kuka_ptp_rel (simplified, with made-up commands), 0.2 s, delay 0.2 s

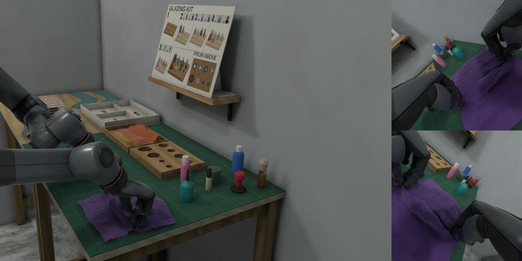R joints -42 69 3 132 32 -39 36, 390 -386 26, 1 1 -100, 100 6 1, 0, tips 15 46 122, 24 51 124, 6 49 125, -13 42 58. L joints 44 -2 -81 94 5 -95 86, 388 -214 39, -1 1 -100, -99 15 1, 0, tips 16 -43 124, 24 -57 124, 6 -55 126, -14 -43 56. Torso joints 650. Base. Camera 49 -1109 531, 55 77 -32, 82 -57 5

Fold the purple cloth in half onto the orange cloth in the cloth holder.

R: PTP_REL {A1 -1.21, A2 1.45, A3 2.24, A4 0.94, A5 2.48, A6 -0.21, A7 -0.89}
L: PTP_REL {A1 0.31, A2 0.07, A3 0.47, A4 0.54, A5 0.32, A6 -0.30, A7 -0.70}
